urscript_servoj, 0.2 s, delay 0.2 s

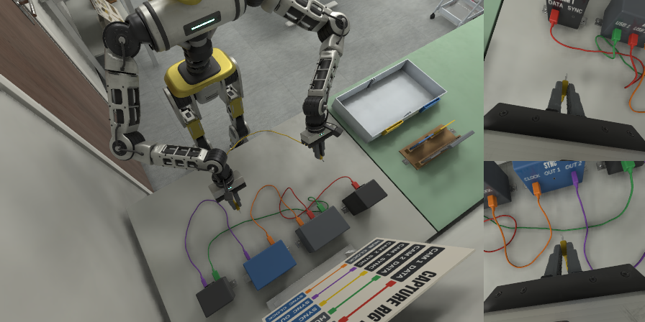R joints 38 32 -56 95 26 -75 52, 526 -161 80, 50 -1 -87, -1 -100 0, 11. L joints 58 45 -83 96 39 -60 62, 530 210 81, 50 0 -87, -1 -100 0, 11. Torso joints 478. Base. Camera 724 -233 926, -36 19 -91, 53 85 -3
servoj([0.6713, 0.5591, -0.9723, 1.6666, 0.4468, -1.3074, 0.9019]) # right
rq_move(230) # right
servoj([1.0165, 0.7911, -1.4520, 1.6771, 0.6806, -1.0471, 1.0824]) # left
rq_move(230) # left
set_torso([0.478])
set_base([0.000, 0.000, 0.0000])

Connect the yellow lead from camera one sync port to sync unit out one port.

servoj([0.6690, 0.5627, -0.9719, 1.6773, 0.4439, -1.3111, 0.9063]) # right
rq_move(255) # right
servoj([1.0165, 0.7961, -1.4513, 1.6874, 0.6769, -1.0502, 1.0870]) # left
rq_move(255) # left
set_base([0.079, 0.000, 0.0005])
